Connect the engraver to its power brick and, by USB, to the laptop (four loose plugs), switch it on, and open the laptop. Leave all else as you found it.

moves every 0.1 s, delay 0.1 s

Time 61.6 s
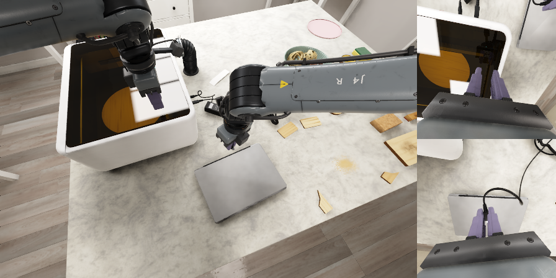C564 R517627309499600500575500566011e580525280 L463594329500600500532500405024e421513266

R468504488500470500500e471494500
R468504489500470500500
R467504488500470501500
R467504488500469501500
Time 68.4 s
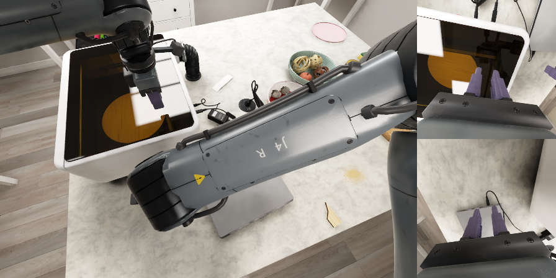C564 R485624266502600500459501591025e549521278 L463593328500600500532500405024e421512266

B542514500
B531510500
B516505500
hold
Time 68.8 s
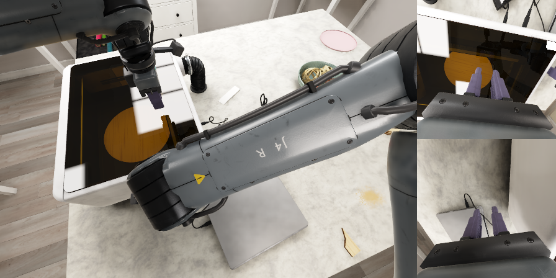C564 R485624266502600500459501591025e550521278 L463593329500600500532500405024e421513266

hold
hold
hold
hold
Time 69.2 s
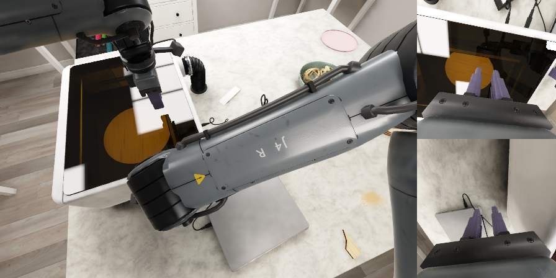C564 R485624266502600500459501591025e549521278 L463593328500600500532500405024e421512266

R501498501500502500496
R508485508497512499500
R515471515495522499491
R517465518494527499500
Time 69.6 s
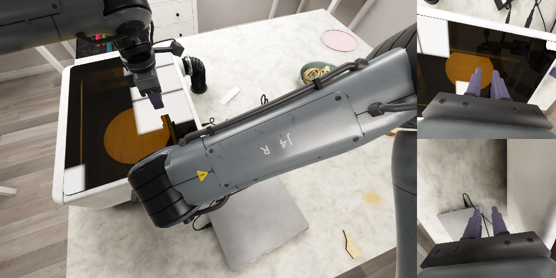C564 R486621267502600498466503594025e552520278 L463593328500600500532500405024e421512266

R517465517493528499490
R516467518493528500500
R516469520493527501497
R515473524493527501500
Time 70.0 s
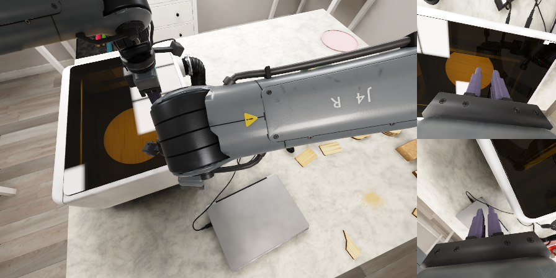C564 R494606275500599488508512599012e567518277 L463593328500600500532500405024e421512266

R513478527494528502500
R512484531494528502500e521499495
R511488535494527503500e518497494
R510492539495527504500e517505499
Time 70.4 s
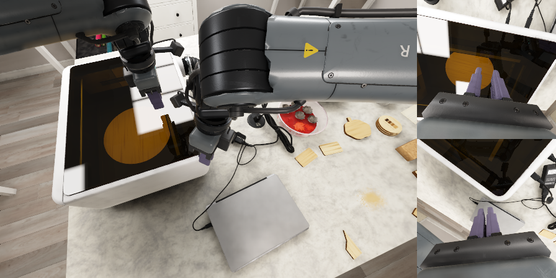C564 R500596287489597480548523585008e578518276 L463593328500600500532500405024e421512266

R509496542496527504492e516513504
R508501543496528505500e515517506
R506504543497527506500
R504510542498524505500
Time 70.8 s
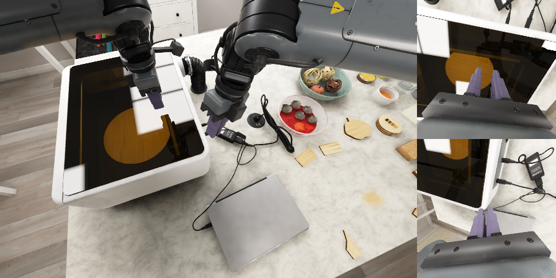C564 R503593303476595480573531560008e585523277 L463593328500600500532500405024e421512266

R500515540499520504500
R497523537500512502500
R495530534
R491535532
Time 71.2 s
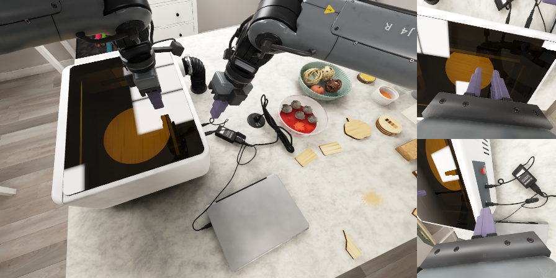C564 R504600324464592487587539531000e586531281 L463593328500600500532500405024e421512266

R489539530
R489541529
R489539527
R493523517
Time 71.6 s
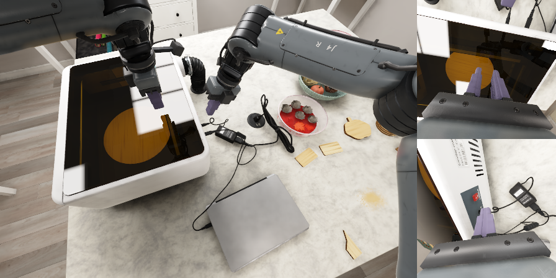C564 R500615336464592487587539530000e573540287 L463593328500600500532500405024e421512266

R497508505
hold
hold
hold
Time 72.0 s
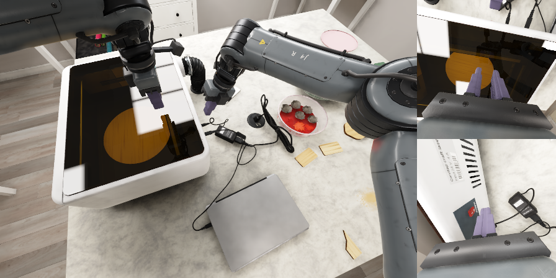C564 R498623342464592487587539531000e568544289 L463593328500600500532500405024e421512266

hold
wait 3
R495500498
R490499497
R487500496499500501500
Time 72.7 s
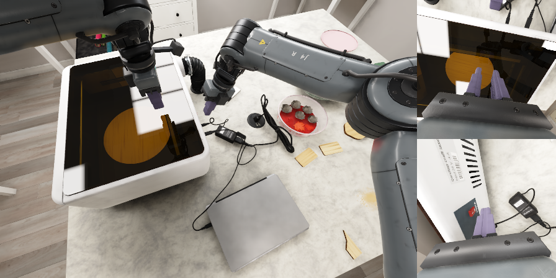C564 R497623341464592487587538531000e568544289 L463593328500600500532500405024e421512266

R488500496
R490500497
R493500498
R495500499
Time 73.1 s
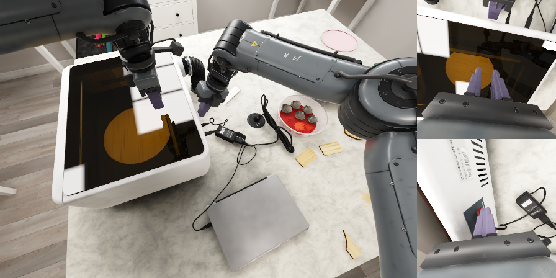C564 R492623340463592486587539531000e565545289 L463593328500600500532500405024e421512266

R496500499
hold
R498500499
R505501502
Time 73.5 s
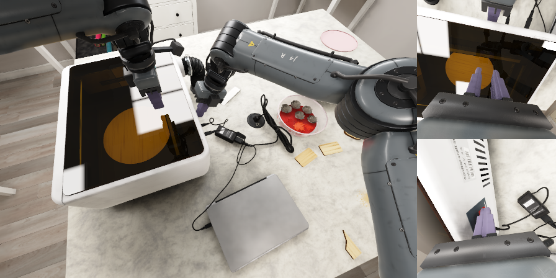C564 R491623339463592487587539530000e564545289 L463593328500600500532500405024e421512266

R511501504
R509500503
hold
hold
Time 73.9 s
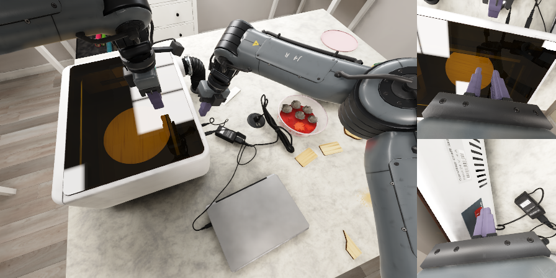C564 R494623340463592487587539530000e566545289 L463593328500600500532500405024e421512266

hold
R507488503500500500518
R513476505500500500536
R515471506
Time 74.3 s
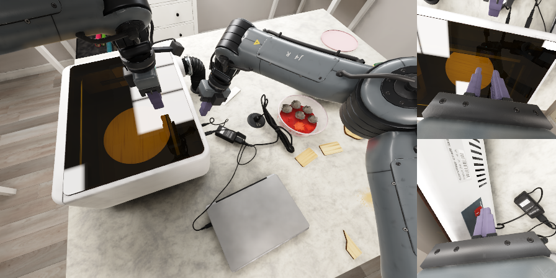C564 R495621341463592486587540530000e567543289 L463593328500600500532500405024e421512266

R513471505500499500540
R509467503
R506466502
R502478501
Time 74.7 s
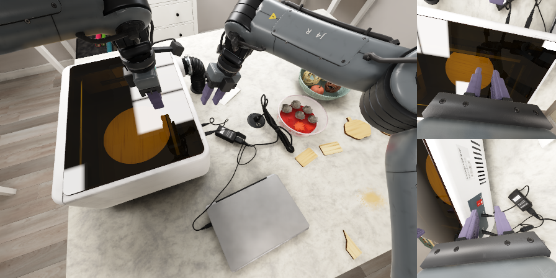C564 R501607343463592487586540531040e568536286 L463593328500600500532500405024e421512266

R500493500
hold
R500500500
B499500499
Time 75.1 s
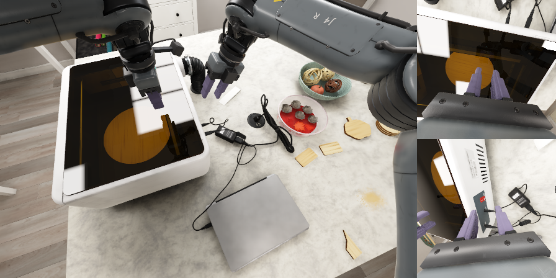C564 R501602343463592486586540531040e566533285 L463593328500600500532500405024e421512266

B495503495
B487508486
B478514475
B470519466
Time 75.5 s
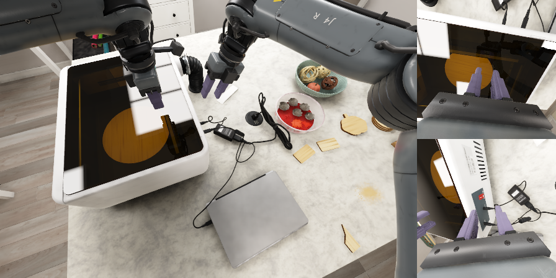C564 R501602343463592486586540531040e566533287 L463593329500600500532500405024e421512266

B463524458
B457528450
B452532444
B449535440
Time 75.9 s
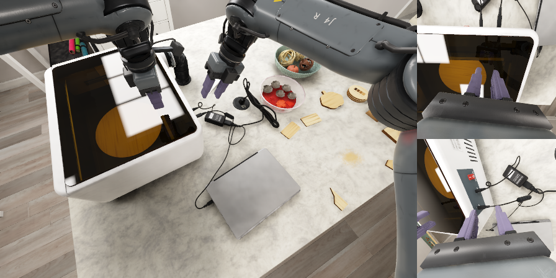C564 R501602343463592486586540531040e567533285 L463593328500600500532500405024e421512266

B447537438
B446537437
B446536437
B449535440
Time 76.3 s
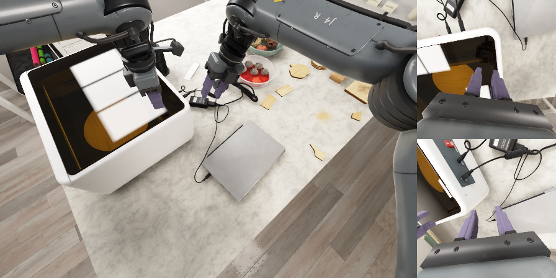C564 R501602343463592486586540531040e566533290 L463593328500600500532500405024e421512267

B453533444
B457529450
B463524457
B470519465
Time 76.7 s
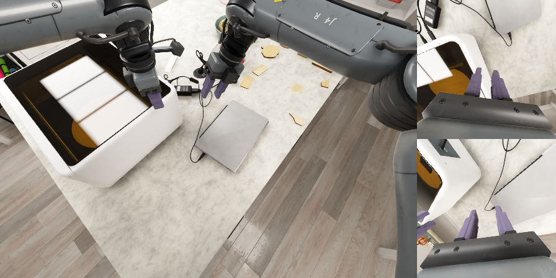C564 R501602343463592486586540531040e566533289 L463593328500600500532500405024e421512267

B477514474
B486509483
B495504493
hold
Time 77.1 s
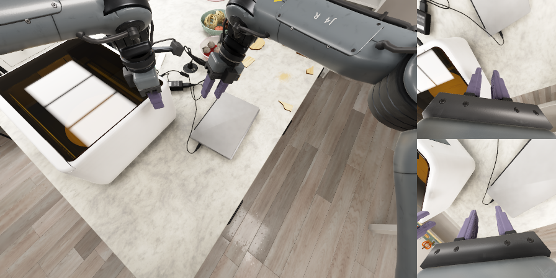C564 R501602343463592486586540531040e567533286 L463593328500600500532500405024e421512266

hold
hold
hold
hold
R515516497500502500500
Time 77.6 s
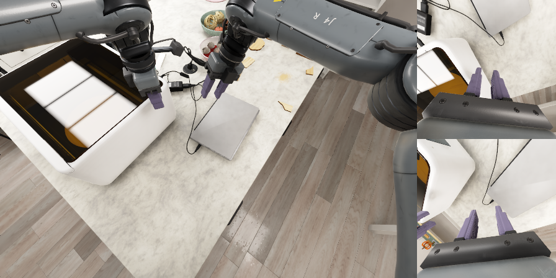C564 R501602343463592486586540531040e566533285 L463593328500600500532500405024e421512266

R530533495500505500500
R536539494500509500500
R534537494500513501503
R534537495500516501500
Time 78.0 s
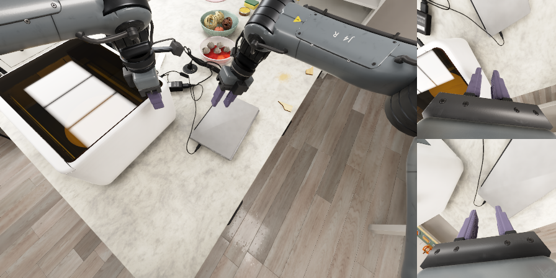C564 R512613342462592489589539524040e581539286 L463593328500600500532500405024e421512266

R535538495500519501504
R533536495500520501500
R532534496500520500500
R529531497500524501500
